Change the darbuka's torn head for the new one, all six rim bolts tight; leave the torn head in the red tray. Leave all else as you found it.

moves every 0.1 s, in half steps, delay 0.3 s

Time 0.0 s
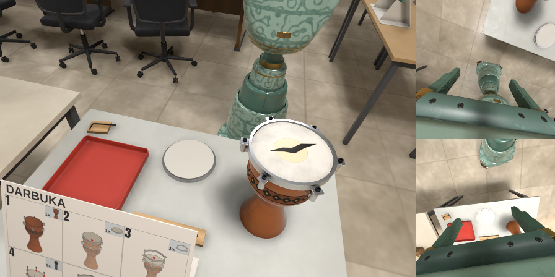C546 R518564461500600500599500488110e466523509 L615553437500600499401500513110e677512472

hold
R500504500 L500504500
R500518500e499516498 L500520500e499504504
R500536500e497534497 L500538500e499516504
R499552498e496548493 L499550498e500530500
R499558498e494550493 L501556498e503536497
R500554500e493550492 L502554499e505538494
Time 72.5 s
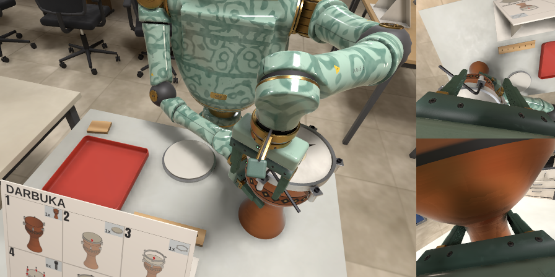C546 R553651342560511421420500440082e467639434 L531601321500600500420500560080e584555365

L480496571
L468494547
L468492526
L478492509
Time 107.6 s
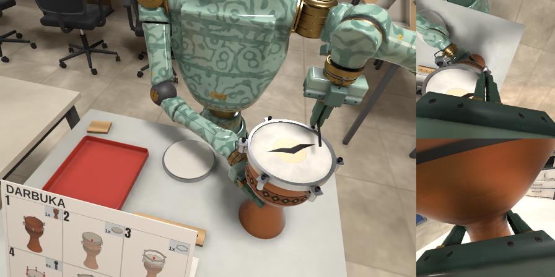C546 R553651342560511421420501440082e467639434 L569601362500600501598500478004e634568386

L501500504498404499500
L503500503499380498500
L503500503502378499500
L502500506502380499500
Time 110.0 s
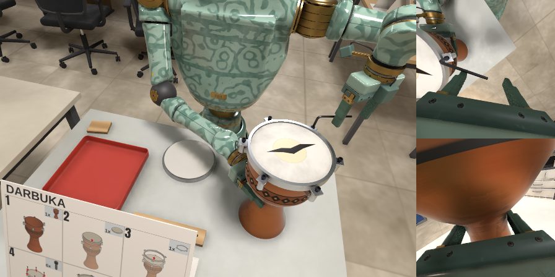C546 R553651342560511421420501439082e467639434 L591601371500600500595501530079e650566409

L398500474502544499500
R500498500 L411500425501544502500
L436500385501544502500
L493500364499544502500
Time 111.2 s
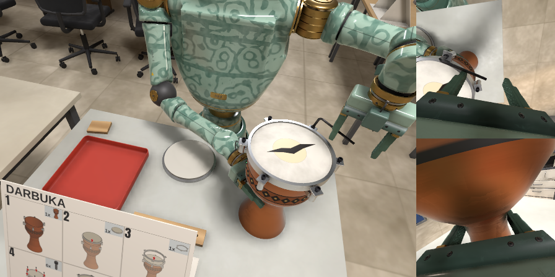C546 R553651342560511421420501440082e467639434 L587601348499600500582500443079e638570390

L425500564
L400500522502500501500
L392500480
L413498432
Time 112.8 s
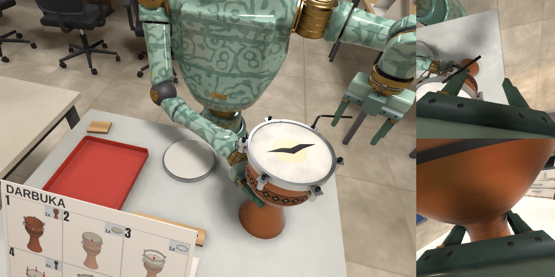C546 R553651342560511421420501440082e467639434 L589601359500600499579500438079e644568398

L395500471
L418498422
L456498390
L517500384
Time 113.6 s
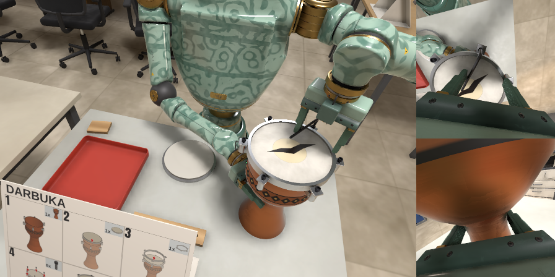C546 R553651342560511421420501440082e467639434 L567601347500600501579501439079e627568380

L566498587
L517498606
L475498606
L437498584
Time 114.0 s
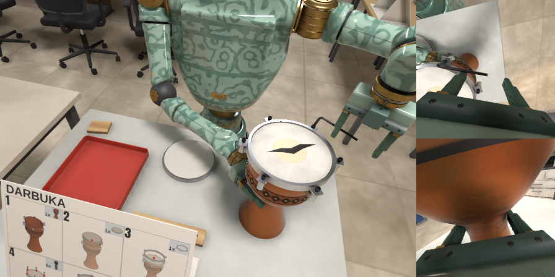C546 R553651342560511421420501440082e467639434 L588601349499600500579501439079e639570391

L416498553
L399500505
L395500465
L422498429
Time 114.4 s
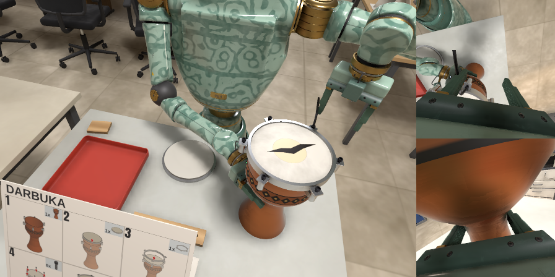C546 R553651342560511421420501440082e467639434 L581601368500600499579500439079e645568399

L460498414
L499498421
L523498437
L532494459
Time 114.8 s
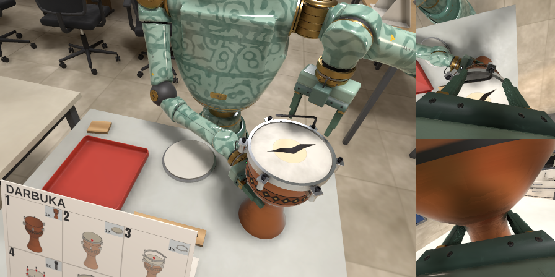C546 R553651342560511421420501440082e467639434 L563601357500600501579500439079e628568381

L529492479e517488514
L520492496
L509492508
L496494522
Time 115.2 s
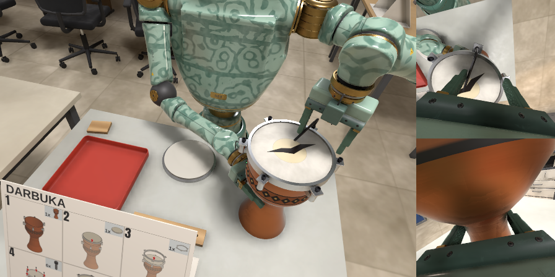C546 R553651342560511421420501440082e467639434 L568600347500600501579501439079e627569380

L490498536501500498500
L492504563512500490500
L499506580522500483500e498464501
L501504558517500487500e498468501
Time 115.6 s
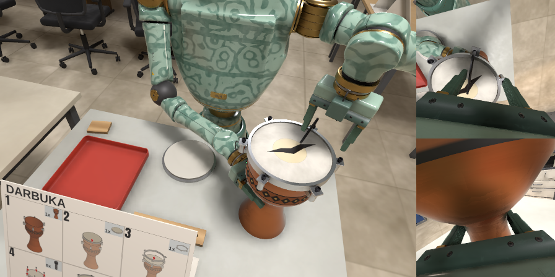C546 R553651342560511421420501440082e468638435 L569599350500600500579500439079e629566382

Le498482501
hold
L500498500502500499500
hold
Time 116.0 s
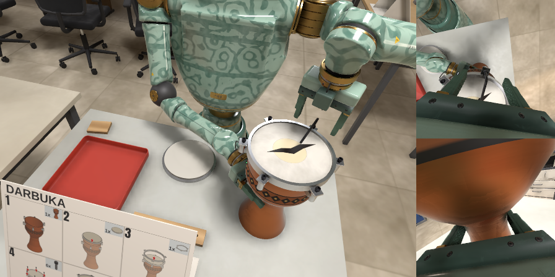C546 R553651342560511421420501440082e467639434 L568600362508599510579500439079e629561382

hold
hold
hold
L501498502500500500460
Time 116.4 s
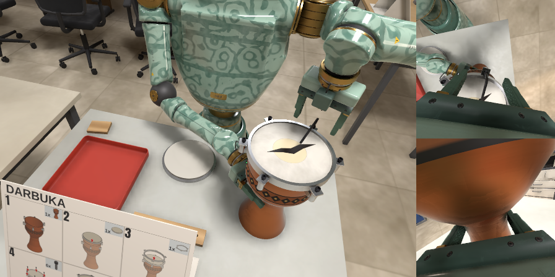C546 R553651342560511421420501440082e467639434 L568600362509599511579500439079e629560382

L501498502500500500460
L501500502500500500460
L501500502500500500460
L501500502500500500462
hold
L500498500
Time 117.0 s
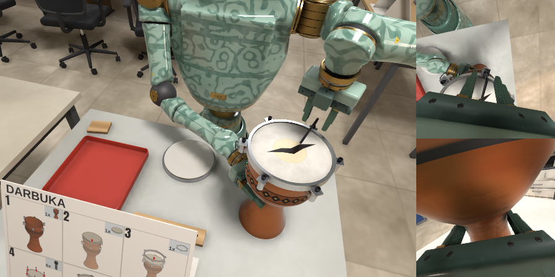C546 R553651342560511421420501440082e467639434 L568600362509599511579500439023e629561382

hold
L500498500496474501500
L502498501489428503500
L504498501483392505500
L507498502480380504500
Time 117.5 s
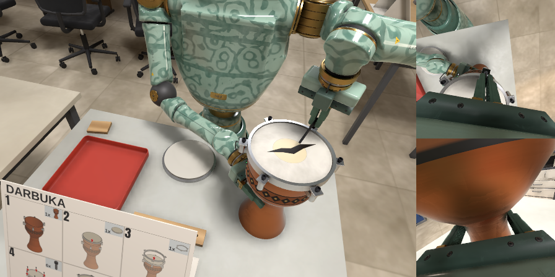C546 R553651342560511421420501440082e467639434 L568600362509599511579500439004e629561382

L505498503485380498500
L504498505493380498500
L504498505498380499500
L505498503499378498500
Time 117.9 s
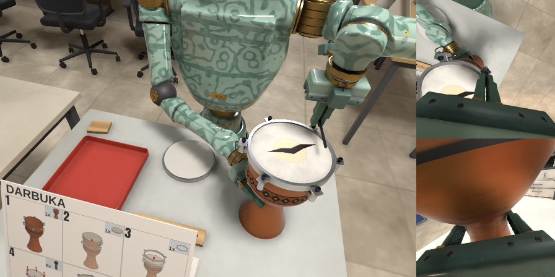C546 R553651342560511421420501440082e467639434 L569600362500600503600500500004e635559388

L503500503499404498500
L501500504500452500500
L501498502500488500500
hold
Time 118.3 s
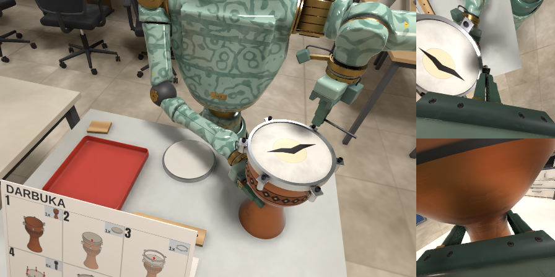C546 R553651342560511421420501440082e467639434 L570600363500600500564500577004e636555390

hold
R501498502500500500528
hold
hold
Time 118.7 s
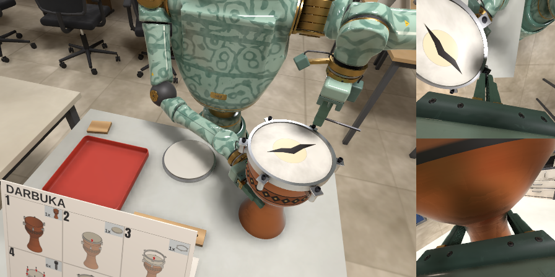C546 R553651342560511421420501440082e467639434 L570600363500600500546500589004e636555391

hold
R491498511 L501498502
R474496533 L501492502
R450490557502498499500 L501486502
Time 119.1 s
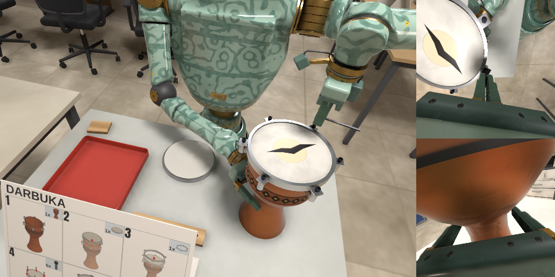C546 R553651342560511421420501440110e467639434 L570600363500600500547500588004e636555391

R427480578506498498500 L499480502
R410468581519496492500 L494472502
R400454570539492482500 L486460502
R394440551556490479500 L459460508502510506500
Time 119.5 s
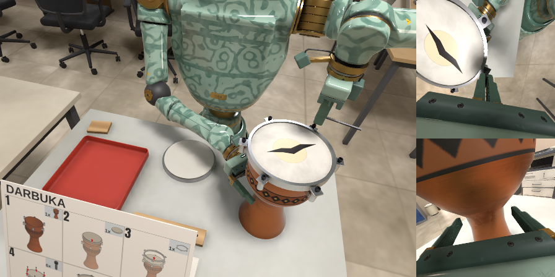C546 R546649351561512421421501439110e453641439 L570598363500600500547500588004e636553391

R393432534563490479500e353396456 L416472519503528516500
R393426526565492480500e365376459 L383488527502546529500
R392420522566496482500e374356469 L367498530500556535500
R395420519565498487500e387342480 L367504531498558540500
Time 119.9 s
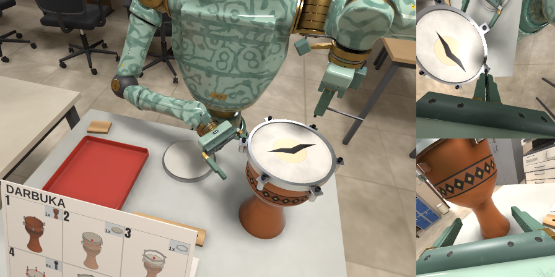C546 R526639364567527430425529440110e422628435 L564591364497600500551501586004e631549387

R400418513562502490500e408342494 L371504530494558542500
R405414510560504492500e433352506 L375504529491556540500
R413404503563506496500e454370507 L375504529487554541500
R422394496564508497500 L371504530484554544500
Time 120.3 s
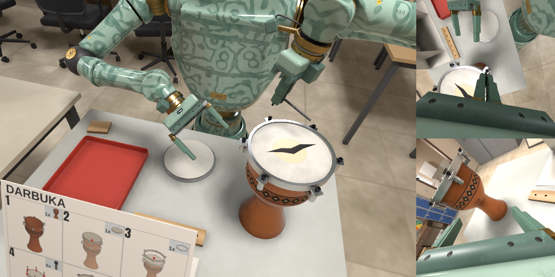C546 R504624369572547449432561459110e399598432 L537591370475597506578517560004e620554377

R433384491565510499500 L369504531478554546500
R440380487559508501500 L371502528476550545500
R449384484542506500500 L383500527475544543500
R457398484523504501500 L401500524478536538500
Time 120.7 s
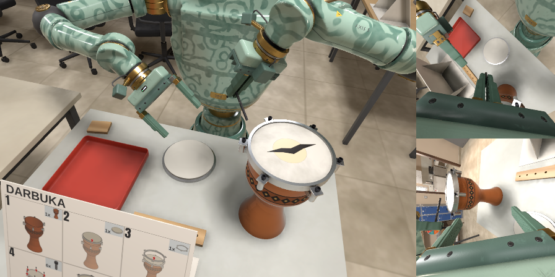C546 R488608370571562467432573489110e393579433 L515592376455589511587540528004e609562370

R471424486511502501500e508456491 L428498517481524529500
R483450491 L455498511489514518500
R493476496 L481500506495508510500
R498492499 L494500502
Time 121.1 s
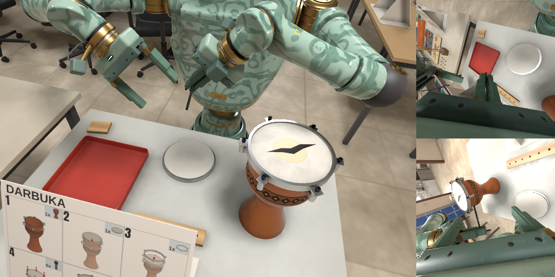C546 R476586366569570483432571515110e394565430 L490592381436575516575565493004e593576365

hold
hold
R515518500500500500460
R531536499500500500460
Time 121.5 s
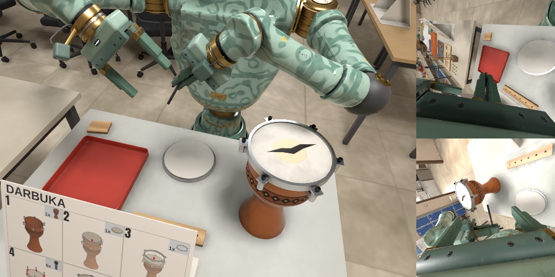C546 R474580365569570484432571517110e395561429 L485592382431571517569571484004e589580365

R543548498500500500460
R543548496498500501460
R533540498498500501460
R523526499
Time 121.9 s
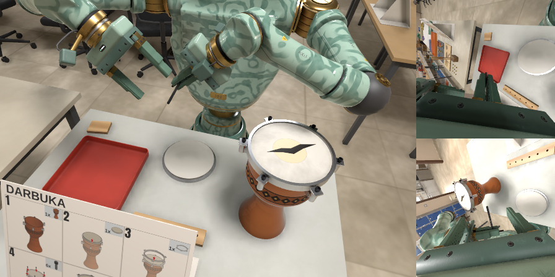C546 R477584365569570484432571517074e395563428 L484592382431571517569571484004e589580365

R511512501500500500500
R505504503500500500475
hold
hold
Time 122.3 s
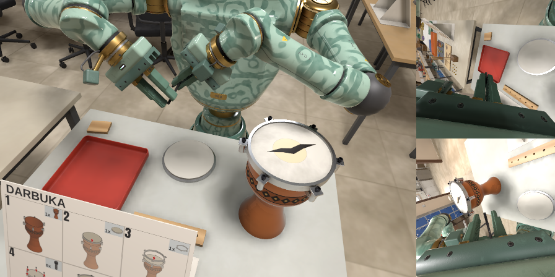C546 R484592364569570484431571516025e397567424 L485592382431571517569571484004e589580365

hold
hold
hold
L500498500500498500536
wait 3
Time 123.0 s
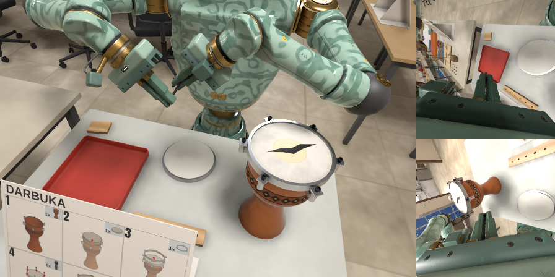C546 R484593364569570484431571516005e398567424 L485592382431571517569571484004e589580365

L510490499
L528472496
L556454485503496497500
L586446474510488491500
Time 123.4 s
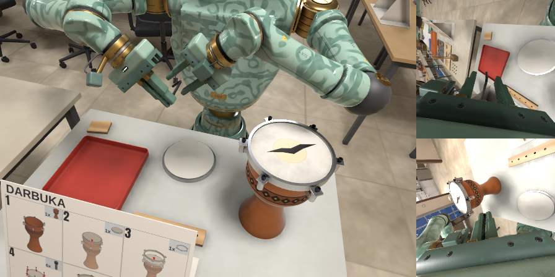C546 R485593364569570484431571516005e398567424 L484592382431571516569571485040e589580365

R487500506 L609458461519474480500
R464504513 L620482449530458468500
R442518528502502501500e469504549 L621506445537446462500
R428540547506506500500e461512570 L620522441538440459500
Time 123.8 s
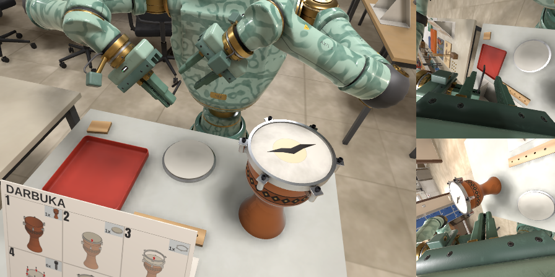C546 R484593364569570484432571516005e397567425 L498583378433573515573568492040e604571368

R434550553519518501500e462510574 L621528438534436459500
R452546548540538501500 L623530438529432458500
R467538537552552501500 L623530438525430459500
R472536533557560502500 L623532438524430461500
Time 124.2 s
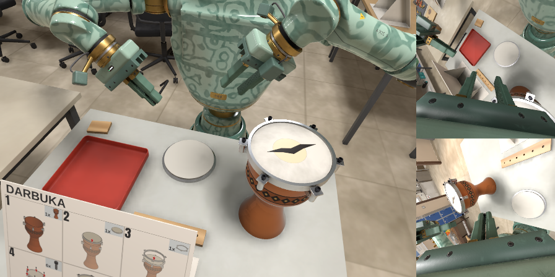C546 R474597370569571483432571519005e392569434 L520584368446583512582549531040e616564373

R471538534555562502500 L623530438518428463500
R469536536552562501500 L623530438514426462500
R469536536551562502500 L618528440509436466500e523484522
R469536534549564502500 L609526444505452475500e521492521
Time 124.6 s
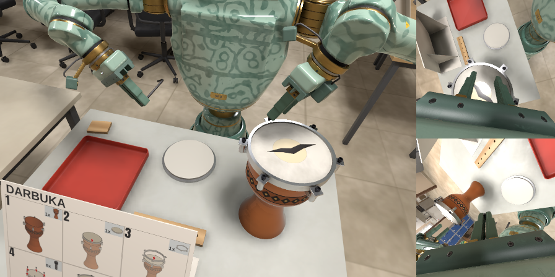C546 R466605378563576485445557561005e387568444 L545590355465594508564518574040e627559381

R471536534547566505500 L589520455502472485500
R471536534547566505500 L564516468
R469536536545568503500 L537510483499496496500
R469536534543570504500 L516504491
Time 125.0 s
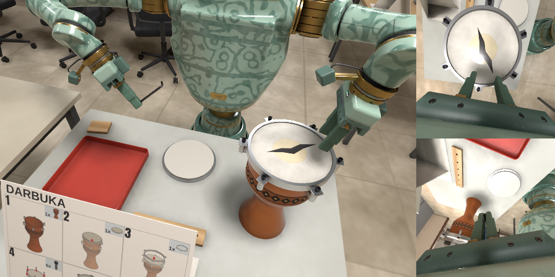C546 R459613386555582487482528594005e385567451 L568596342483599504528501596040e632557386

R469536534541570504500
R469536534539572505500
R469536534537572506500
R471534536535574506500
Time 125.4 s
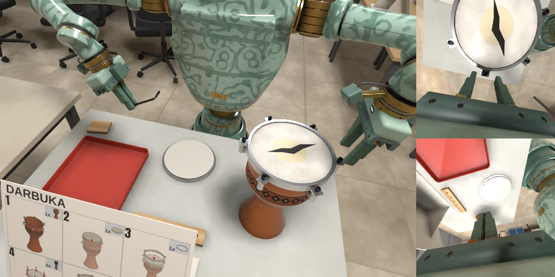C546 R453621393546588488530497595005e384567457 L578598338486599503522500598040e634558388

R471536536533574505500
R469536536531574505500
R469536534531576505500
R469534534530576508500
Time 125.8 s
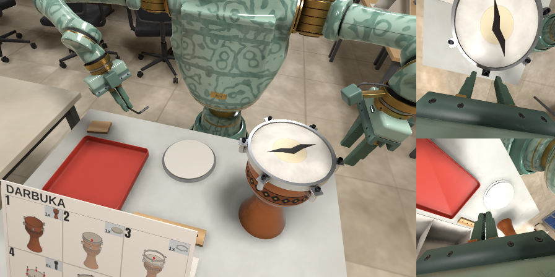C546 R447628400537592491574477564005e383568462 L578598338486599503522500598040e634558388

R469534534526576509500
R469536536523578508500
R469536536521578508500
R469534536521578508500
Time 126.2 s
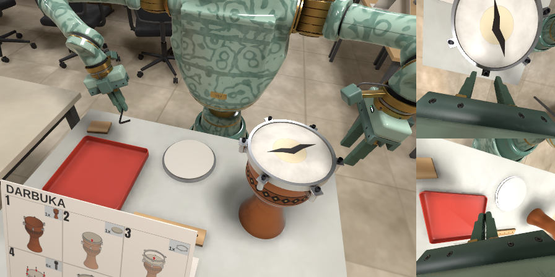C546 R440636407528596493596473510005e383569468 L578598338486599503522500598040e634558388

R469534534519580509500
R469534534516580510500
R469534536514580512500
R469534536512580511500
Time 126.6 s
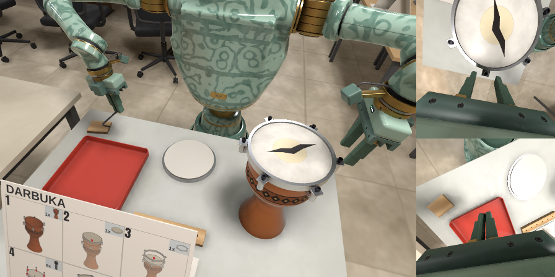C546 R434643414518598495587482454005e383571474 L578598338486599503522500598040e634558388

R471536536510580512500
R469534534508580512500
R466538539505568511500
R462546547502546508500
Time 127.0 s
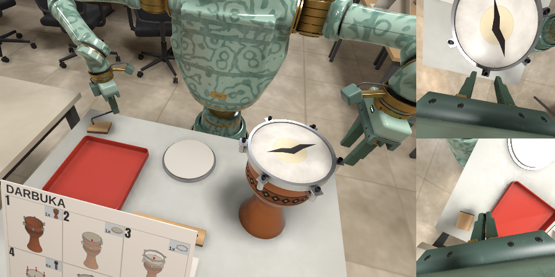C546 R427651421509600498548494412005e384572479 L578598338486599503522500598040e634558388

R462546547501524504500
R467536537e508502535
R480522523e507502523
Re506504513
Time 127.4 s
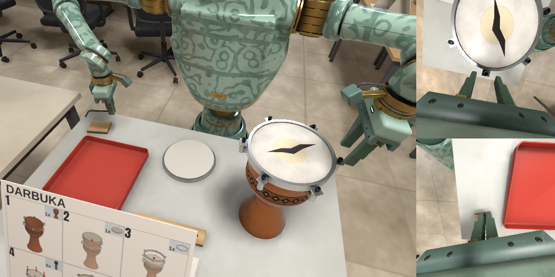C546 R419660431500600500501500400005e385573486 L578598338486599503522500598040e634558388

R499500502
hold
hold
hold
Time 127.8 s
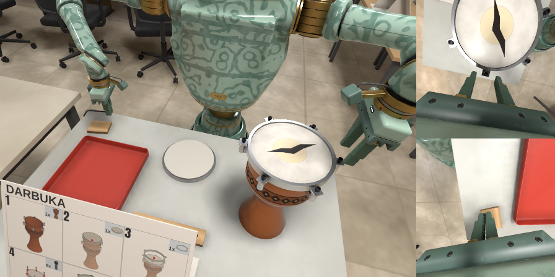C546 R416664435500600500499500400005e386573489 L578598338486599503522500598040e634558387

hold
L500498500
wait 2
L500500500
hold
R501504502
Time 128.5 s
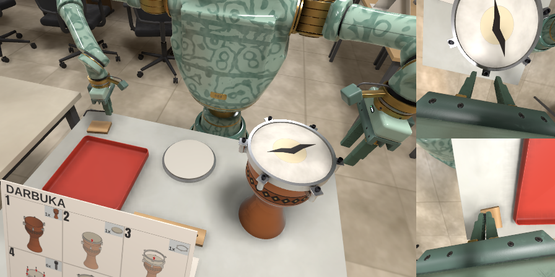C546 R416664435500600500499500400005e386573489 L578598338486599503522500598040e634558387

R502526501501500502500
R504550501
R504564501
R503564503
R502548501
R502528501
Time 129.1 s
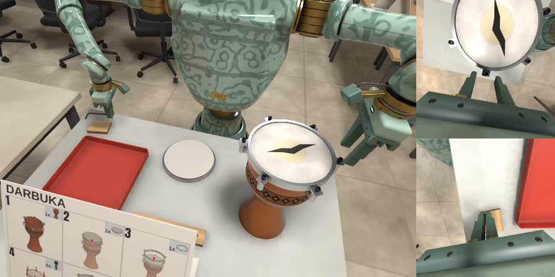C546 R417670435499600501499501400005e385574485 L578598338486599503522500598040e634558387

R501516502
R498510501
R500506500e501506502
R500504500500500500525
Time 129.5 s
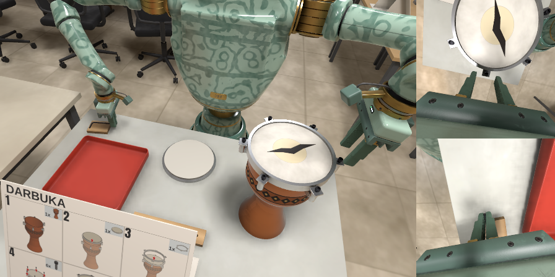C546 R417681435500600501499501400005e384577476 L577598337487599503522500598040e634558387

hold
hold
hold
hold
